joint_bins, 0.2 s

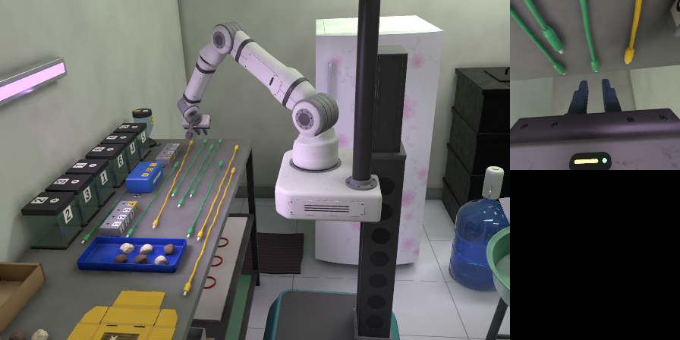R joints 31 53 90 -78 37 -56, 567 -466 862, 0 -70 -71, 100 1 0, 21. Torso joints 518. Base. Camera 7 1367 1518, 16 -90 -41, -99 -16 -5

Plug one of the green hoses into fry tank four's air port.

129 133 125 121 127 133 48 128 128 128 128
